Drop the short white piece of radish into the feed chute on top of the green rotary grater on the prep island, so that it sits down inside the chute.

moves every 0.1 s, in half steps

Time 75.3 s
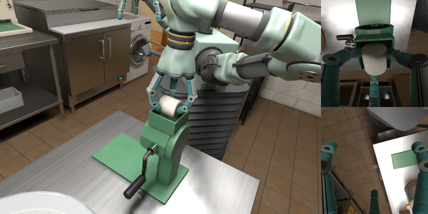C532 R485535466500600500520500402142t500418647i571541647m429541647e474506528 L515568365499600500512500599048t500532647i529483647m474485646e583524351

L502498502
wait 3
Lt500493498i493507498m503503499
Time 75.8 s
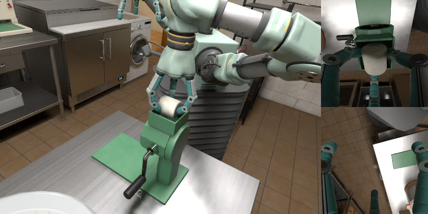C532 R485535466500600500520500402142t500418647i571541647m429541647e474506528 L515568365499600500512500599048t500532647i529483647m474485646e583524351

Lt500501500i499500500m501500500
Lt500501500i501499500m499499500
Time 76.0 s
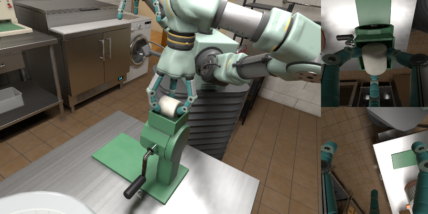C532 R485535466500600500520500402142t500418647i571541647m429541647e474506528 L515568365499600500512500599050t500534647i530482647m474485646e583524351

Lt500502500i502499500m498498500
Lt500503500i503499500m497498500
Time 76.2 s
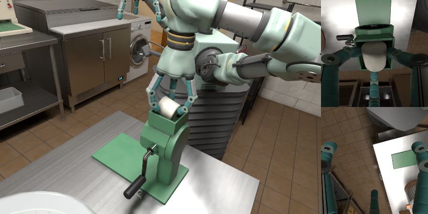C532 R485535466500600500520500402142t500418647i571541647m429541647e474506528 L515568365499600500512500599053t500535647i531482647m473483646e583524351

hold
Li501500500m497499500
Lm497499500
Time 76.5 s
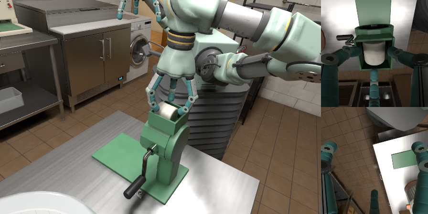C532 R485535466500600500520500402142t500418647i571541647m429541647e474506528 L515568365499600500512500599057t500537647i533481647m471482646e583524351

Lt500502500i501499500m495498500
L503494503
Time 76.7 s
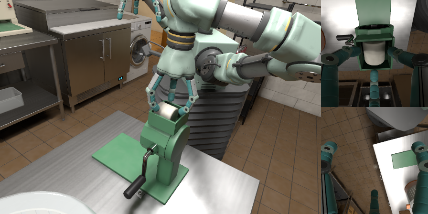C532 R485535466500600500520500402142t500418647i571541647m429541647e474506528 L515568365499600500512500599058t500537647i533481647m469482646e583524351

L503486503t500505500i504498500m495497500
L503472505
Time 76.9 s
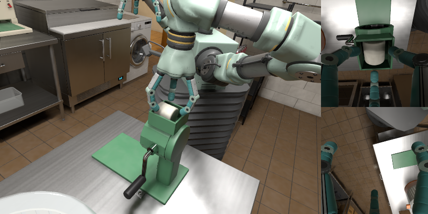C532 R485535465500600500520500402142t500418647i571541647m429541647e474506528 L515568365500600500512500599062t500539647i534480647m466480647e583524351

L508450512t500507500i506497500m494497500e501472516
L517426524t500513500i512493500m488493500
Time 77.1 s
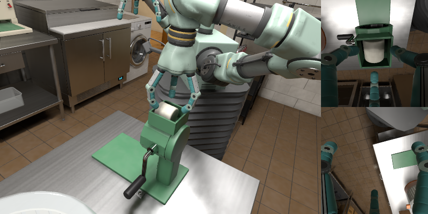C532 R485535465500600500520500402142t500418647i571541647m429541647e474506528 L515565365499600500512500599068t500542647i536479647m464479646e583522352

L530410541t500516500i514492500m486492500
L546404563
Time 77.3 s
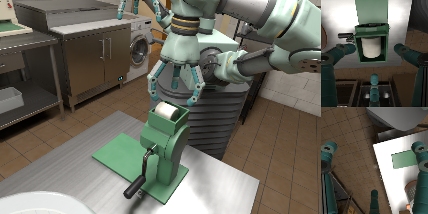C532 R485535465500600500520500402142t500418647i571541647m429541647e474506528 L517559367499600500512500599087t500552647i544475647m456474647e584518355

L555412575
L559430580
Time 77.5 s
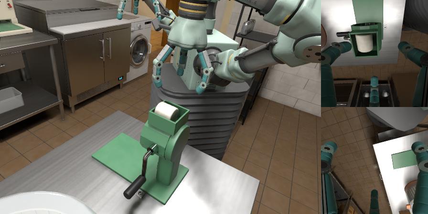C532 R485535466500600500520500402142t500418647i571541647m429541647e474506528 L521552372499600499512501599099t500558647i549472647m451472647e587514359

L552450571
L541468556
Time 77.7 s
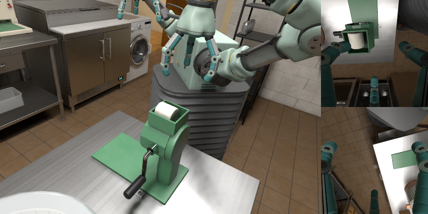C532 R485535466500600500520500402142t500418647i571541647m429541647e474506528 L525548378499600499513501599100t500558647i550471647m450471647e590512362

L529480537
L516488522
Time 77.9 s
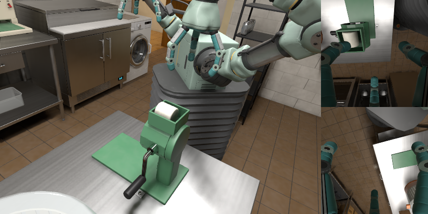C532 R485535466500600500520500402142t500418647i571541647m429541647e474506528 L528546381499600499512501599100t500558647i550471647m450471646e592511363

hold
hold
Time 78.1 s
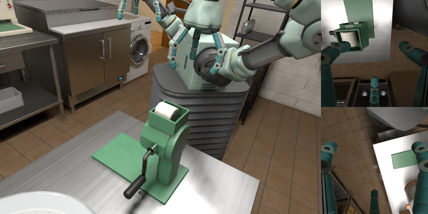C532 R485535465500600500520500402142t500418647i571541647m429541647e474506528 L528545382499600500512501599100t500558647i550471647m450471646e592510364

hold
hold
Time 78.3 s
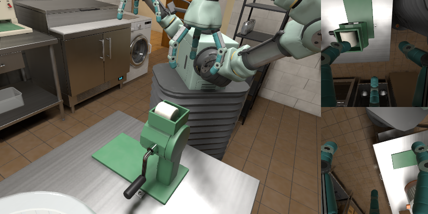C532 R485535465500600500520500402142t500418647i571541647m429541647e474506528 L528545382499600500512500599100t500558647i550471647m450471646e592510364

hold
hold
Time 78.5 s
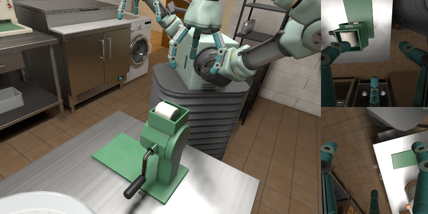C532 R485535466500600500520500402142t500418647i571541647m429541647e474506528 L528545382499600500512500599100t500558647i550471647m450471646e592510364

hold
hold
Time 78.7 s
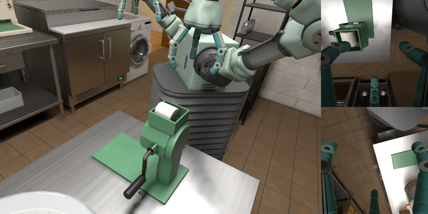C532 R485535466500600500520500402142t500418647i571541647m429541647e474506528 L528545382499600500512500599100t500558647i550471647m450471646e592510364

hold
hold
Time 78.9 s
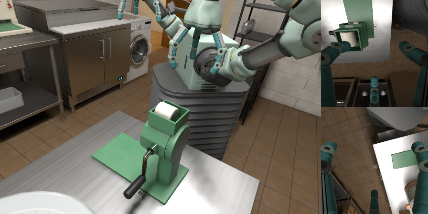C532 R485535466500600500520500402142t500418647i571541647m429541647e474506528 L528545382499600500512500599100t500558647i550471647m450471646e592510364

done
